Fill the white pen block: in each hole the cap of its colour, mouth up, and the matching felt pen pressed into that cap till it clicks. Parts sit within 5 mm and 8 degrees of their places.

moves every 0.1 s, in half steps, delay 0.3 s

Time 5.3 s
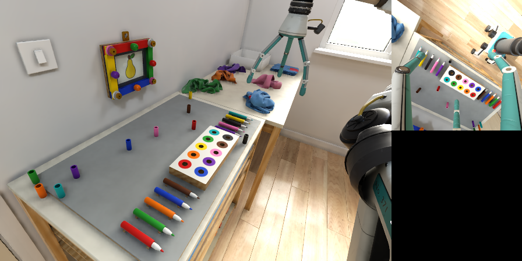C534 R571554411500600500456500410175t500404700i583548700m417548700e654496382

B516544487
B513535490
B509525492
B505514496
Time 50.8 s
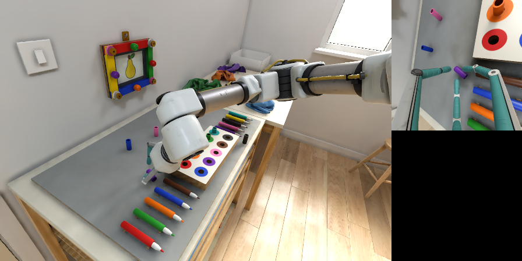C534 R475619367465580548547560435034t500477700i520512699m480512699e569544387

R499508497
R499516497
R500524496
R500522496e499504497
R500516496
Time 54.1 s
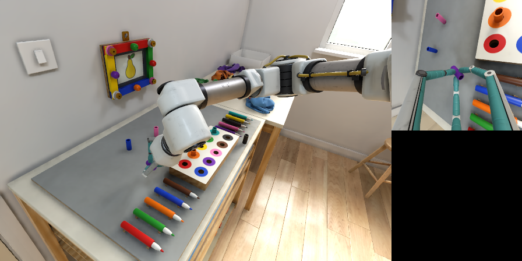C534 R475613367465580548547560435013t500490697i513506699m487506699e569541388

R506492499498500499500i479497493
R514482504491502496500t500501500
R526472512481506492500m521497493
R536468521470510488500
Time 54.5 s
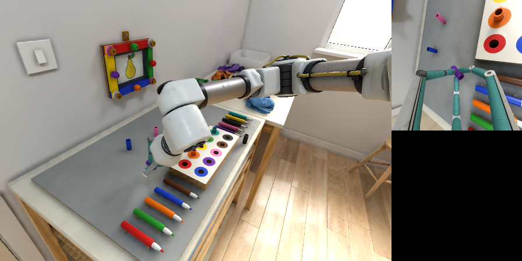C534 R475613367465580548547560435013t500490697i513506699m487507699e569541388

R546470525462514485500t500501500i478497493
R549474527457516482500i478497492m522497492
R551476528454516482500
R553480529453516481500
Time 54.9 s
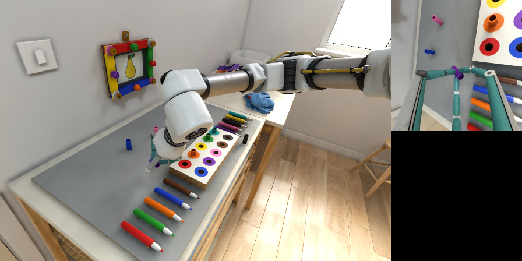C534 R480610369470587541547550427013t500490698i513506699m487507699e575536391

R554482530453516481500
R555484529454516482500
R555486529454516482500
R557488530454516482500
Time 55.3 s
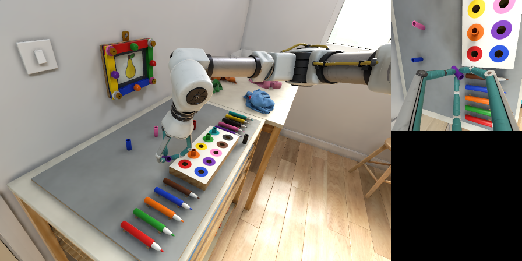C534 R489607373483596520544526414013t500489698i513506699m487507699e584532393

R558490533454518482500
R559494531454518482500
R560496532454518482500
R561498530454518482500
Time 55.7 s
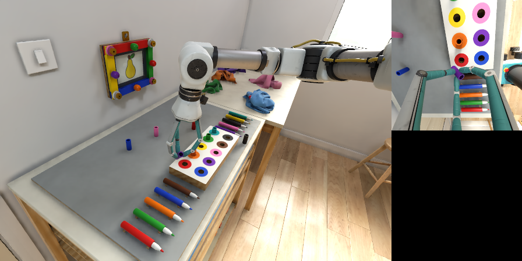C534 R498606376493600496537498407013t500489698i513506699m487507699e591530394

R563500531454518482500
R564502530453518484500t500501500
R563504531455516485500t500501500
R560508529459516486500t500500499
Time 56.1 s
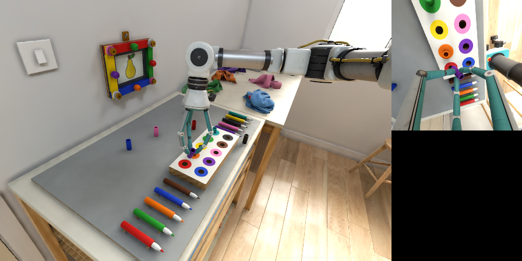C534 R508605380502596471526472408013t500489698i513506699m487507699e596530394

R551510524465514487500t500500499
R538510515473510490500
R526508507483506494500t500500501m522496492
R513508501
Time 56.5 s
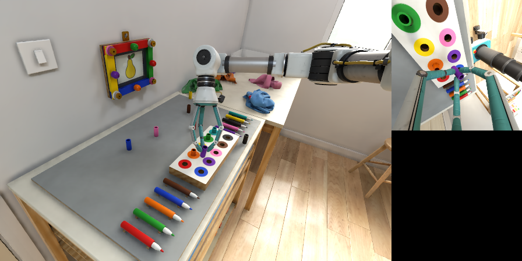C534 R518606384506585448515448416013t500489697i513506699m487507699e598532393

R506508499
hold
hold
hold
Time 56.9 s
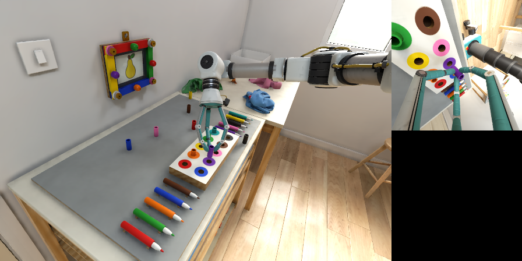C534 R522607385506579440509439421014t500489698i513506699m487507699e598534393

hold
hold
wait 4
R499500494504500498500
R497504493506500494500
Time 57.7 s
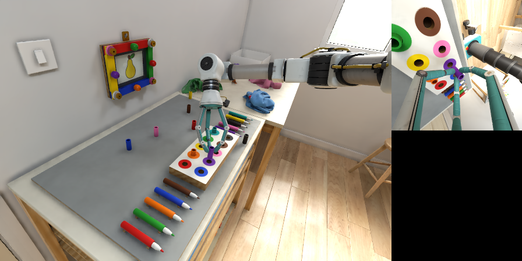C534 R522608385507580440509439421014t500489698i513506699m487507699e598534393

R495514492
R497522493
R500532496
R502536497e491508499
R501530498
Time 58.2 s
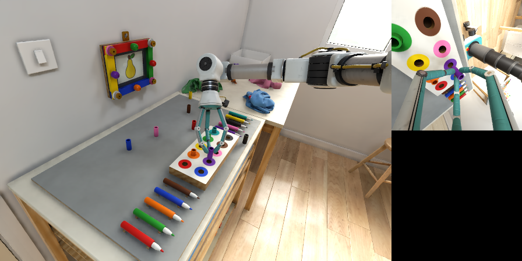C534 R522609385508581442508441420014t500489698i513506699m487507699e597534393

R501522498
Rt500508496i482491493m517490493
hold
Rt500506497i482493493
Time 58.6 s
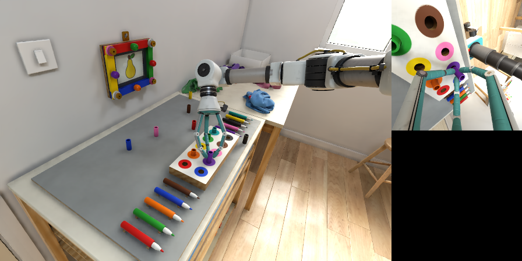C534 R522615385509581442508441420014t500489698i513506699m488507699e596535392

Rt500504499i480495493m517492494
Ri480496493m517493494
hold
R500498496t500504499i479496493
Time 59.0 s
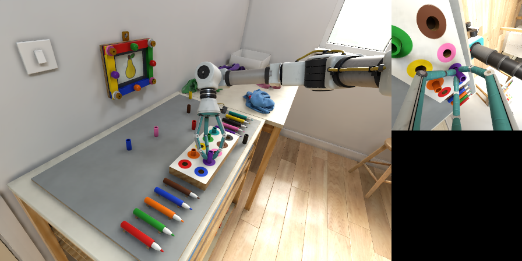C534 R522616385508581442508441420011t500492696i514503699m488505698e596535392

R500494496i479497493
R500492496506500499500m518494494
R502490494511500498500
R500488493517500496500
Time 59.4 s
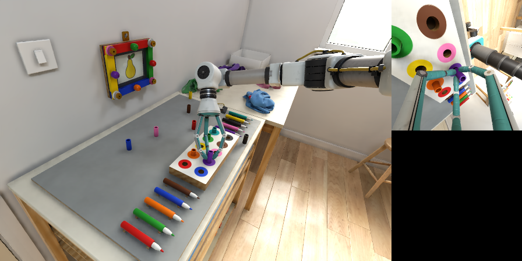C534 R522616385508581442508441420011t500492696i514504699m488505698e596535392

R500488493520500494500t500503499m520495493
R497488493522500495500
R500488493523500494500
R502490494519500496500
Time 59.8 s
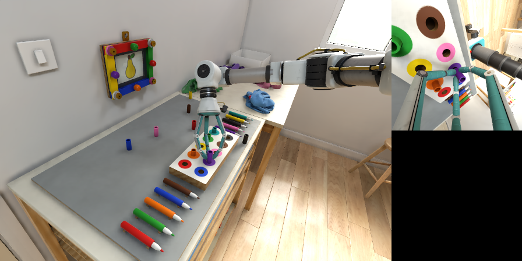C534 R522615385510584446507446416011t500492697i513505699m487505699e597534393

R500492496m520496493
R499494497506500499500t500502499
hold
hold
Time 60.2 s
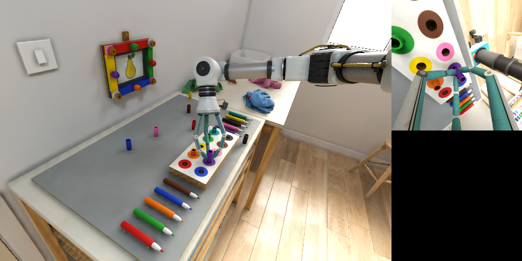C534 R522614385512589457506456411011t500492697i513505699m487505699e598531393

Rt500502500
Ri479497493
R504500498498500506500m520496493
R506502499496500509500
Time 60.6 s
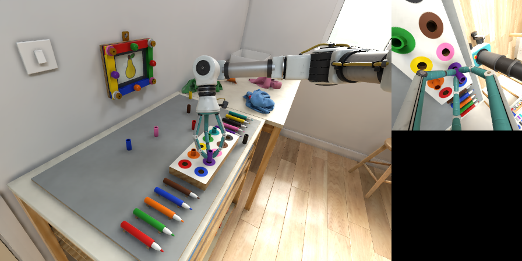C534 R522614385513590458506457410011t500492696i513505699m487506699e598531393

R506506499496500509500
R504508498498500506500t500501499
R501510498
R499512497m521497493
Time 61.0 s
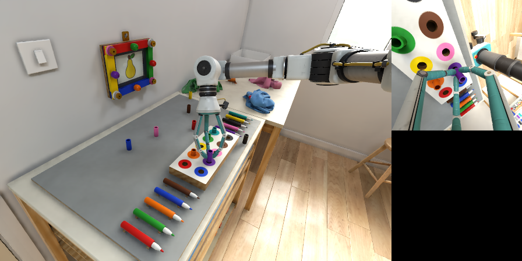C534 R522614385510590457507456410011t500491697i513505699m487506699e600531393

R501512498t500501500
R499512497
hold
hold
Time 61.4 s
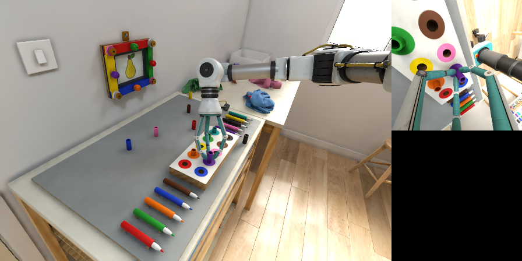C534 R522616385508590456508456411011t500491697i513505699m488506699e600532393

R502500497
Rt500500501
Rt500499501i478497493
hold
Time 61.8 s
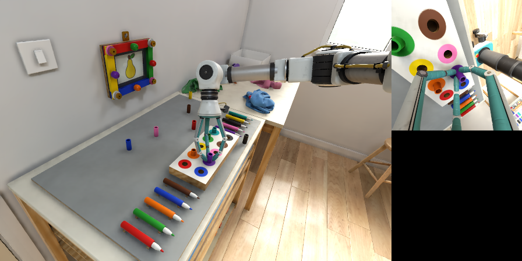C534 R522617385508590456508456411011t500492697i513505699m488506699e600532393

Rt500499500i489499497m511498497
R500498496t500500499i500499500m500499500
Rt500499500i501500500m499500500
R499494497t500498501i501501500m499501500
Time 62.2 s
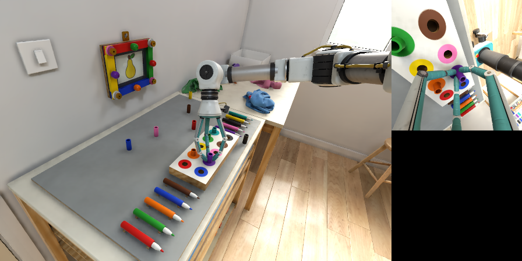C534 R522617385508590456508456411011t500492697i513505699m488507699e600532393

R501492498t500497501i501502500m499502500
R501492498t500496500i502502499m498502499
R501484498t500487501i506505500m493505500
R501468498t500485502i507506500m492505500
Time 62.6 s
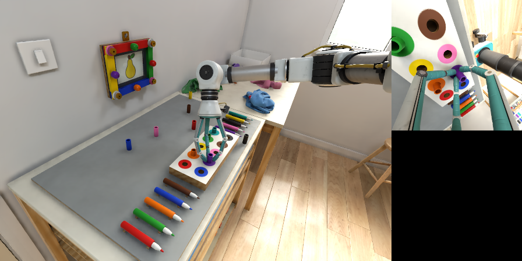C534 R522617385508590456508456411015t500491697i516506699m486507699e600532393

R499448497t500487502
R500430496
R500426496
R501436498i500501500
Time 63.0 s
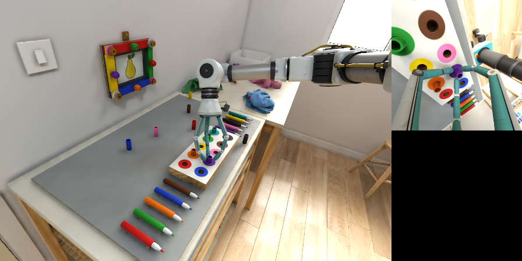C534 R522615385508590456508456411035t500477698i522511699m479512699e601531393

R501454498
hold
hold
hold
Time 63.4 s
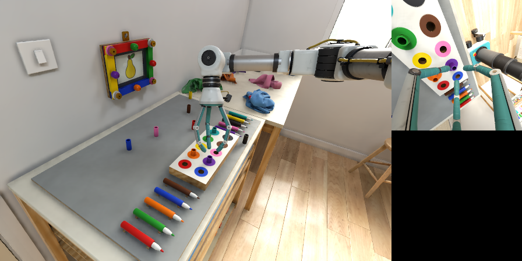C534 R522604385508590457508456411040t500473699i523513699m477513699e602528394

hold
hold
B500497500
B500489500
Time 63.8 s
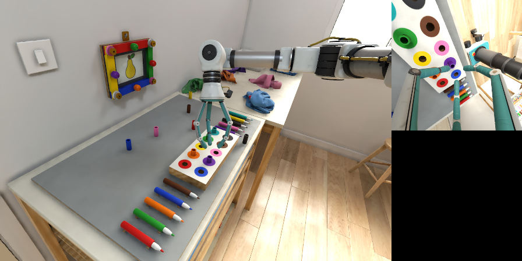C534 R522602385508590456508456411040t500473699i523513699m477513699e602527394

B501478500
B501466500
R506502506 B501456500
B501448500
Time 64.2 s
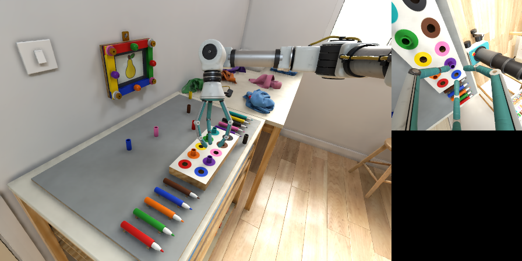C534 R523602388509590457508456410040t500473699i523513699m477513699e604527398

B502443500
B502441500
B502442500
B501445500
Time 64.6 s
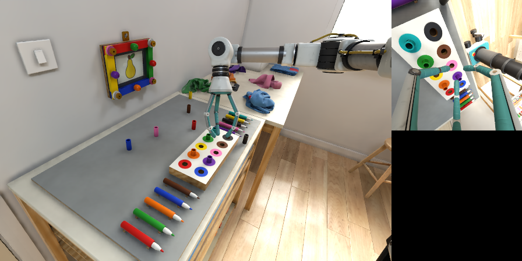C534 R534602407508590456508456411040t500473699i523513699m477513699e614527416

B501450500
B501457500
B501466500
B501477500
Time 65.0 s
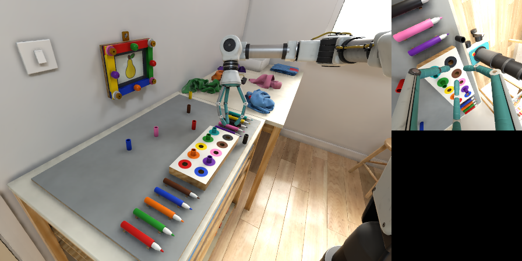C534 R546603429508589456508455411040t500473699i523513699m477513699e625527437

B500489500
hold
hold
hold
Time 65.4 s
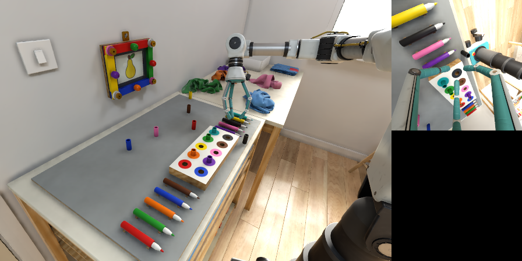C534 R551603438508589456508455411040t500473699i523513699m477513699e630527446

hold
hold
hold
hold
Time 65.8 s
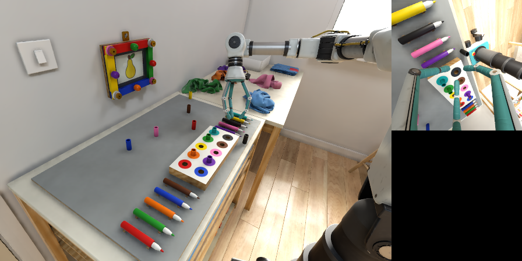C534 R550602436508590457508456411040t500473699i523513699m477513699e630527446

hold
hold
R490496508504500500500
R477498521509500504500
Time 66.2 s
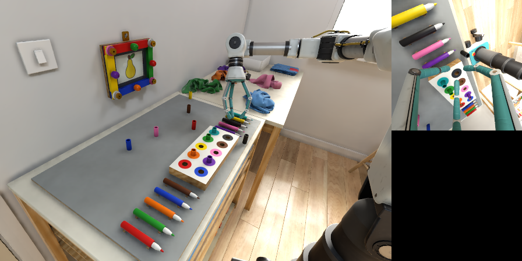C534 R550602438508590456508456411040t500473699i523513699m477513699e630527446

R454500542518502505500
R433504559526502507500
R419508574531502508500
R411510583532502509500
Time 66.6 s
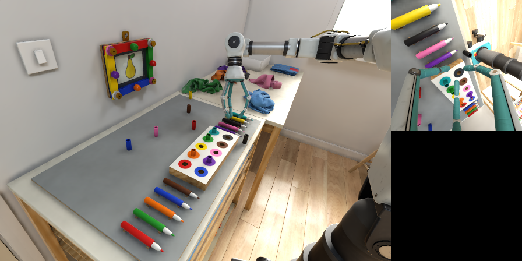C534 R547603441507591460508459409040t500473699i523513699m477513699e628527446

R408514586532504509500
R408514586532504509500
R406516587532504509500
R406516587532504509500
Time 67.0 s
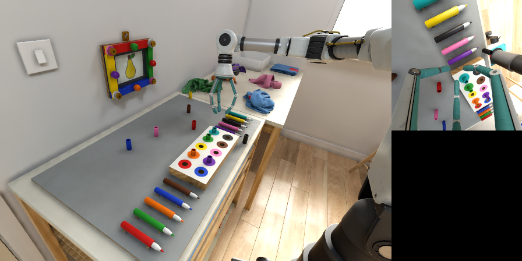C534 R533605454502597475508475404040t500473699i523513699m477513699e617529446

R406518587531504508500
R408520586529504507500
R415520580526504505500
R424518573523504505500
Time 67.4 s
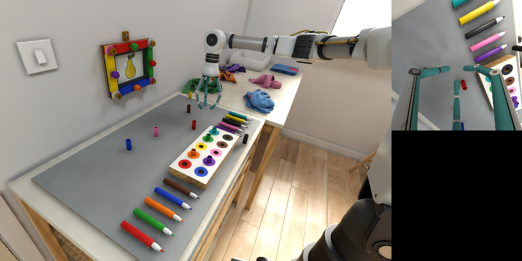C534 R520608468498599489507489401040t500473699i523513699m477513699e607530446

R444516554518504505500
R463512535
R481510519509502501500
R490508508
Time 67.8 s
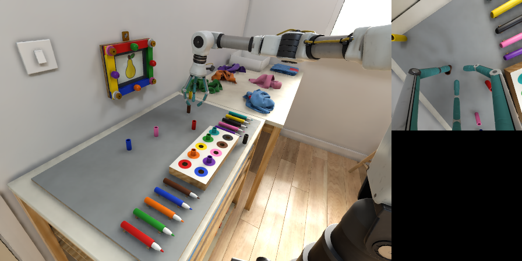C534 R505612483495600503505503400040t500473699i523513699m477513699e589530442

hold
hold
hold
hold
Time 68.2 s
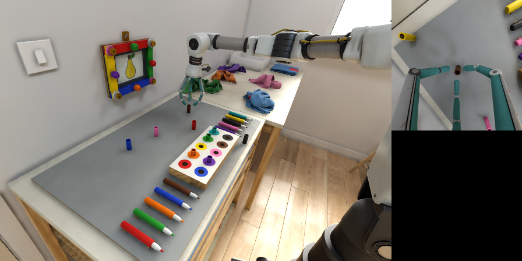C534 R502614486495600506504507400040t500473699i523513699m477513699e585530441

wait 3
R502496497
hold
hold
R502510494t500504500i495497500m504498500
R500524493t500510500i491495500m509495500
R500528493t500511500i490494500m510494500
R500522496t500501500i498499500m501499500
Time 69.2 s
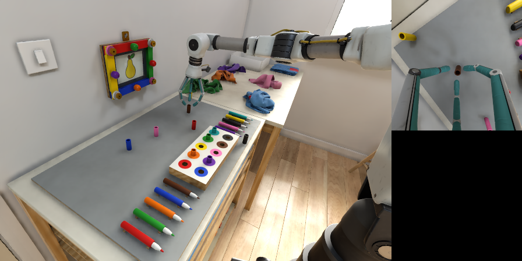C534 R502614486495600507504507400040t500473699i523513699m477513699e586530441

R502514497t500505499i492496498m507496498
Rt500503500i498499500m502499500
R502500497t500505499i494496498m506497498
R502494494t500507498i490494496m511494496
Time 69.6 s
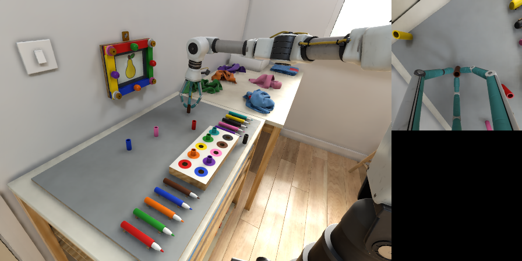C534 R502618486495600507504507400022t500482699i514508699m485509699e585532440

R506482480500498500500t500511496i484490493m516490493
R512466460497496501500i485492494m515491494
R522452429496492500500
R535448401496490500500
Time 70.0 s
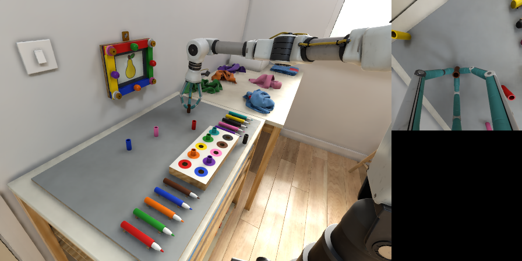C534 R502619485495600507504507400014t500485698i511506698m488507698e586532440

R545450383495490497500
R551454373495488497500
R554458368495488497500
R555462367497488498500
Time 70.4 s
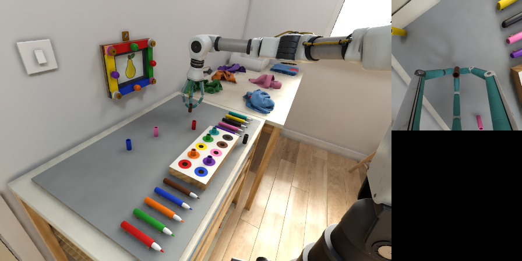C534 R505613475494600505508505400013t500486698i510506698m489506698e596530444

R558466366497490498500
R560470367497490498500
R563474367497490498500
R563478367497490498500
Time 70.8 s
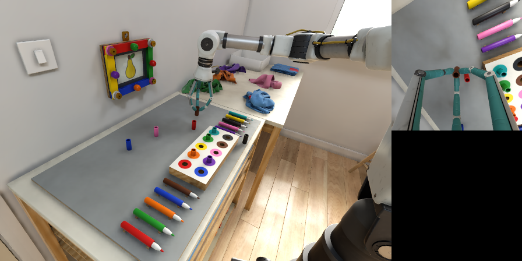C534 R514606454495600503514504401013t500486698i510506698m489506698e608529446

R564482368499490497500e540490504
R566490369499490497500
R567500379499490497500
R562508393499490497500
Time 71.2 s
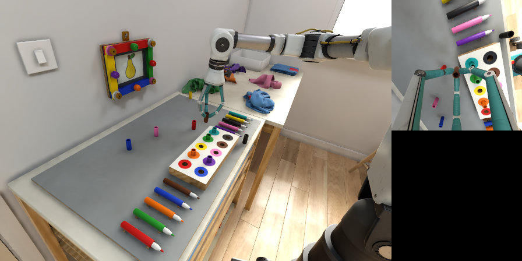C534 R524603433496600502520503402013t500486698i510506698m489506698e615528447

R551514421501492498500
R536518445500492500500
R520516470
R510514485498498499500
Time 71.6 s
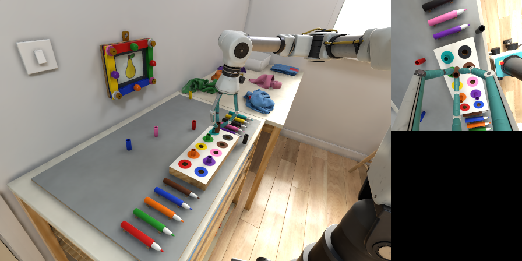C534 R534603415496600503525504403013t500486698i510506698m489506698e619528447

hold
hold
hold
hold
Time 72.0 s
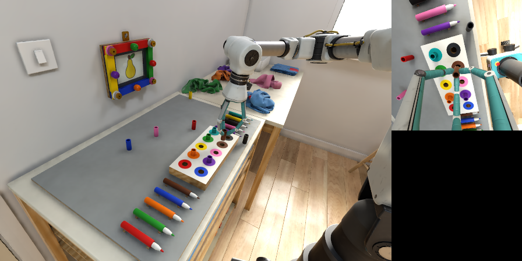C534 R538606410496600503527503404013t500486698i510506698m489506698e620529447

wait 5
R499512494504500500500
R498524492506500502500
R499534490506500502500
R498534492
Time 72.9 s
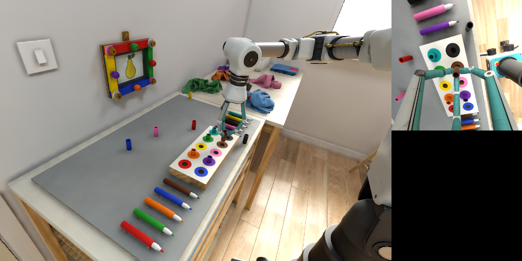C534 R538606410497600502527503404013t500486698i510506698m489506698e619529446

R500536496
R500536496
R501530498
R501520498i485493494m515493495
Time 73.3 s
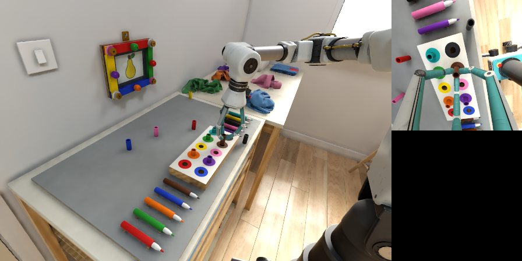C534 R537611409496600505527506404013t500486698i510506698m489506698e618532446

R501510498
hold
hold
Rt500507498i489494496m511494496
